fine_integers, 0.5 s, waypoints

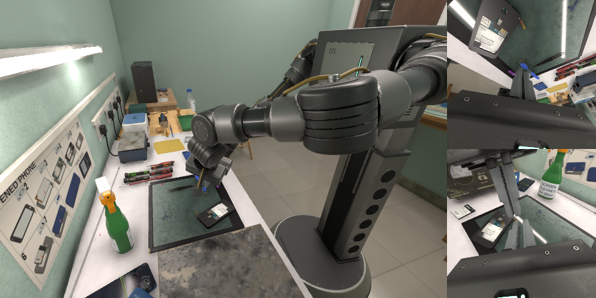R 613 80 79, 55 74 -39, 83 -46 30, 8. L 611 108 105, 2 -50 -87, 84 -46 29, 2. Camera 636 651 521, -14 -87 -48, -99 16 0
61310,7999,7935,-19203,-14021,-15050,813,61116,10789,10461,23323,12728,-3134,215

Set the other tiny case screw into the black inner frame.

57453,-3876,9335,-21193,-14513,-11363,906,52931,13306,6186,24695,16378,-2538,517
